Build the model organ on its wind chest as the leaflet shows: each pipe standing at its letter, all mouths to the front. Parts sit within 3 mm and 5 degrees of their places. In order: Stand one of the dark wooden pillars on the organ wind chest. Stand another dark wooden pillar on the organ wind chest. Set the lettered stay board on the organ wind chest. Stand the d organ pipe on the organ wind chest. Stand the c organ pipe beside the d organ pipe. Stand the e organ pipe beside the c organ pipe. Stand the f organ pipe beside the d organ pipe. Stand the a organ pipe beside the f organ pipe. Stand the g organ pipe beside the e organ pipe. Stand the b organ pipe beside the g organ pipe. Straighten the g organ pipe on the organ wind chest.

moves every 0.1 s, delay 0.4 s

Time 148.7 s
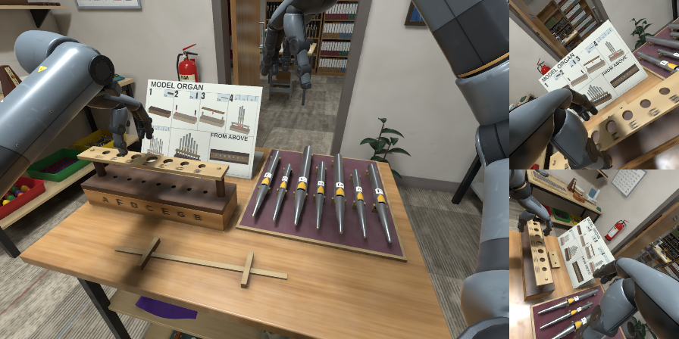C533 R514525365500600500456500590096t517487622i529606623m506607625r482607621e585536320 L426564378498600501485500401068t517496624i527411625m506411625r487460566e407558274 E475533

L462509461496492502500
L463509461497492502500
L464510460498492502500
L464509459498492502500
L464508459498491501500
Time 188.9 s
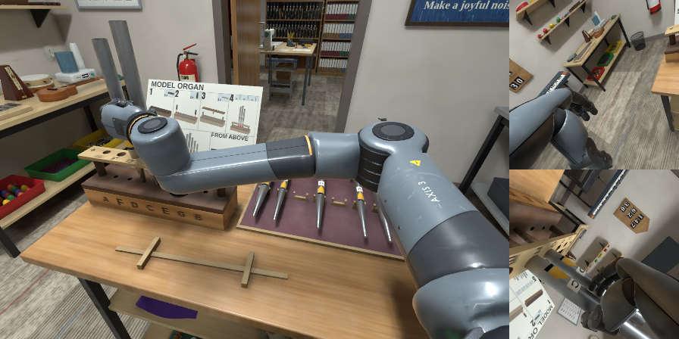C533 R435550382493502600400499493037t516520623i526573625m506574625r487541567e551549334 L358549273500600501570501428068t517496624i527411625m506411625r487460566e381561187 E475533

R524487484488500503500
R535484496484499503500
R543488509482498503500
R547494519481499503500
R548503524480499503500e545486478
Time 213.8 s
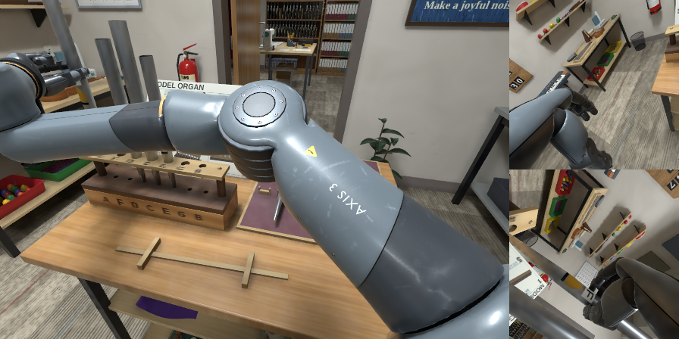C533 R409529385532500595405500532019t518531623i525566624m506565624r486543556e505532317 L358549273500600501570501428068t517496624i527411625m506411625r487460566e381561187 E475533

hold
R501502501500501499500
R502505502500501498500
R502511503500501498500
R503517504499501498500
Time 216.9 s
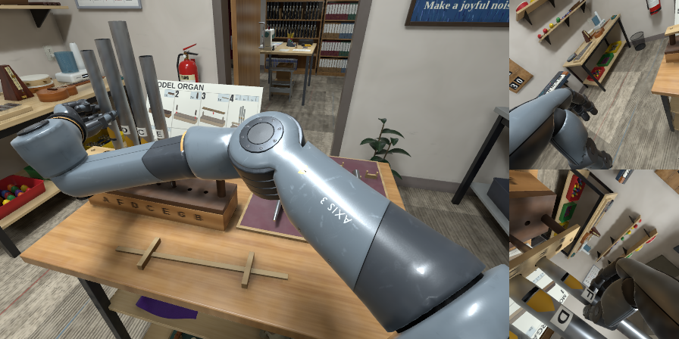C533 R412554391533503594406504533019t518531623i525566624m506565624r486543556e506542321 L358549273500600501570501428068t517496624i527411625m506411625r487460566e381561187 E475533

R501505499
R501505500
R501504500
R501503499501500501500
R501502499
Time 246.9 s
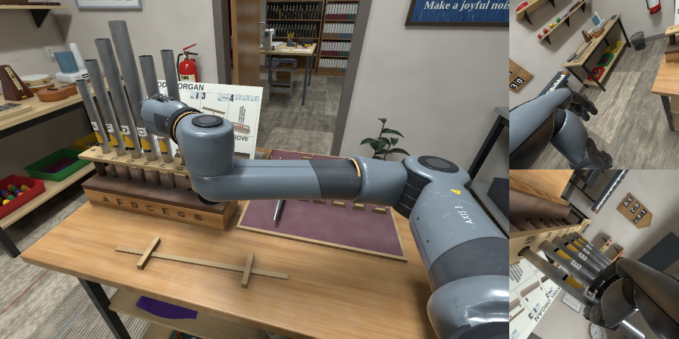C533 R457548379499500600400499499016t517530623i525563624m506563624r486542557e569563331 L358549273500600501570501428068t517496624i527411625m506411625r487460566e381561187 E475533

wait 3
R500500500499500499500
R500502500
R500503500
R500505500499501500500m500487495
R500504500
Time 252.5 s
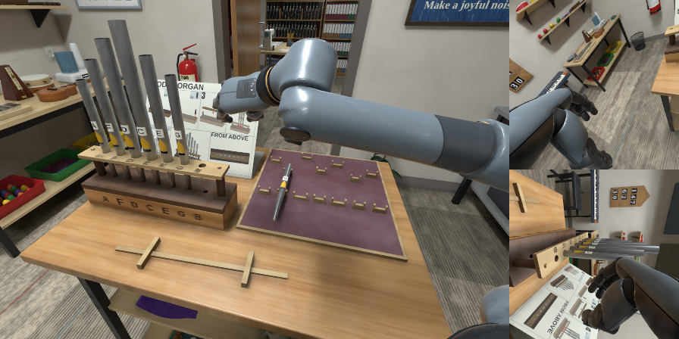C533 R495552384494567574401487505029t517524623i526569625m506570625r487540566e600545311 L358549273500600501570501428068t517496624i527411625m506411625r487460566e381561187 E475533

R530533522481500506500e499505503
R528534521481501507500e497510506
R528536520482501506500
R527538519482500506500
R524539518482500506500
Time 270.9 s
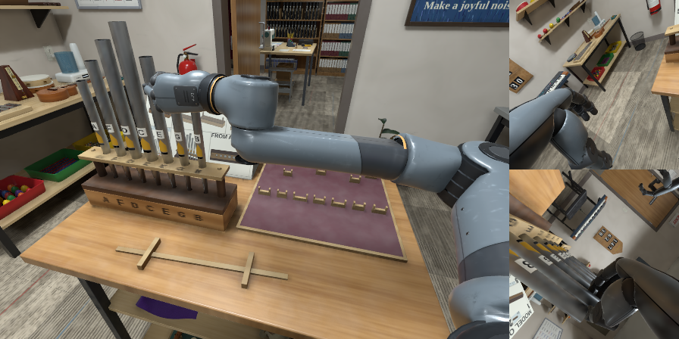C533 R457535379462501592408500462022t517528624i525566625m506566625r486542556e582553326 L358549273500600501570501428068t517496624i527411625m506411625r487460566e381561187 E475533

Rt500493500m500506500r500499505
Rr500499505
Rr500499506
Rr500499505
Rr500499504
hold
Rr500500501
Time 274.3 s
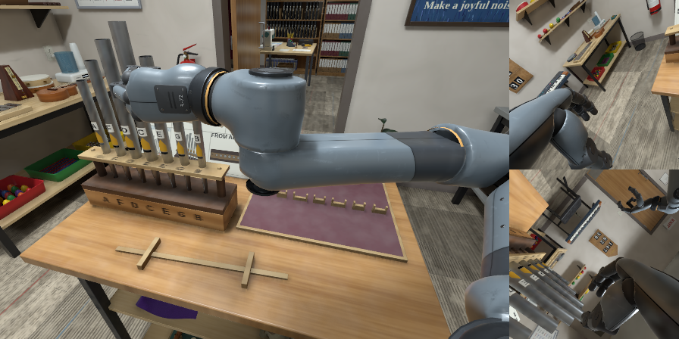C533 R462527349462501592408501462036t517520624i526573625m506573625r487540566e589544320 L358549273500600501570501428068t517496624i527411625m506411625r487460566e381561187 E475533

hold
hold
hold
hold
hold
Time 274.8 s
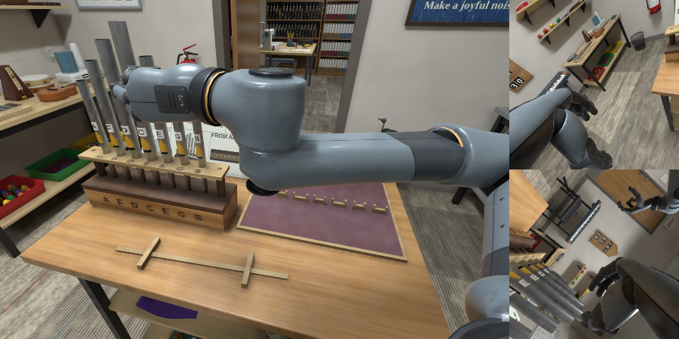C533 R462527349462501592408501462036t517520624i526573625m506573625r487540566e589544320 L358549273500600501570501428068t517496624i527411625m506411625r487460566e381561187 E475533

done
